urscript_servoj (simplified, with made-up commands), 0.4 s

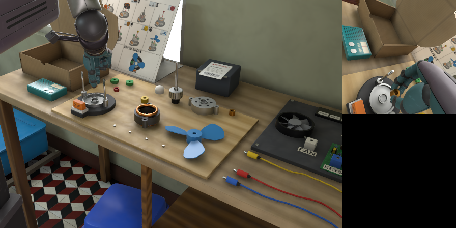R joints -9 80 -18 106 -28 -50 21, 483 0 90, 2 0 -100, 95 32 2, 8, tips 15 32 124, 24 56 126, 6 55 125, -11 43 56, -22 42 51. Torso joints 934. Base. Camera -455 -411 583, 84 16 -51, 20 -98 3
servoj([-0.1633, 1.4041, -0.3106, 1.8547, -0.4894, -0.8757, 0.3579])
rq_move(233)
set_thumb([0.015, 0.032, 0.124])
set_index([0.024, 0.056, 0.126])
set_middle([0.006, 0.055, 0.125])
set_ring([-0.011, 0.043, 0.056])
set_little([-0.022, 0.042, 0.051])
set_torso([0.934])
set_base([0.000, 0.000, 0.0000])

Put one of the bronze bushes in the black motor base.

servoj([-0.1644, 1.5080, -0.2995, 1.7724, -0.4491, -0.8896, 0.3474])
rq_move(255)
set_thumb([0.016, 0.044, 0.121])
set_index([0.023, 0.049, 0.124])
set_middle([0.005, 0.050, 0.122])
set_little([-0.021, 0.041, 0.051])
